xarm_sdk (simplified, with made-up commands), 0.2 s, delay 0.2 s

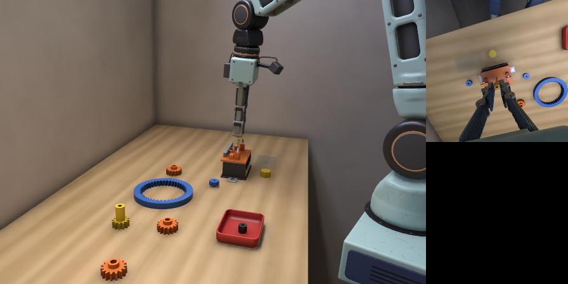R 457 -71 125, 4 1 -100, -37 93 -1, 16. Base. Camera -37 765 397, 54 -78 -31, -82 -58 3
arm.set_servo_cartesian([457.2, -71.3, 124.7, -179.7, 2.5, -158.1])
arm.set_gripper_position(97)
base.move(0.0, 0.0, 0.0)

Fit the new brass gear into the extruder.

arm.set_servo_cartesian([456.0, -71.9, 115.0, -179.7, 2.5, -158.1])
arm.set_gripper_position(0)
